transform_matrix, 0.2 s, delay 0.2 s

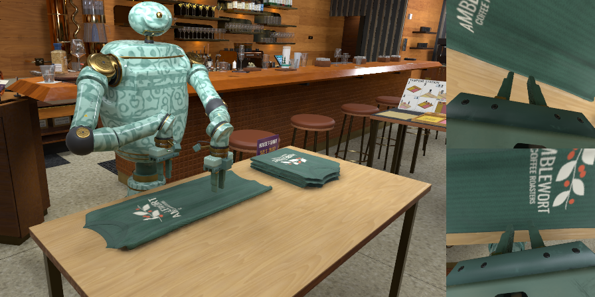R 285 -142 92, 0 -1 -100, 6 -100 1, 29. L 493 -79 91, -1 0 -100, -5 100 0, 29. Base. Camera 1234 -977 597, -60 74 -30, 77 63 3
right matrix: 0.998 0.060 -0.001 0.285 0.060 -0.998 -0.005 -0.142 -0.002 0.005 -1.000 0.092; gripper: 0.029
left matrix: -0.999 -0.049 -0.014 0.493 -0.049 0.999 0.004 -0.079 0.014 0.005 -1.000 0.091; gripper: 0.029
base: 0.000 0.000 0.000

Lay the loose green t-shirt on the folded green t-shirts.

right matrix: 0.996 -0.087 -0.001 0.267 -0.087 -0.996 -0.006 -0.099 0.000 0.006 -1.000 0.092
left matrix: -0.996 0.091 -0.009 0.486 0.091 0.996 0.005 -0.110 0.010 0.004 -1.000 0.092
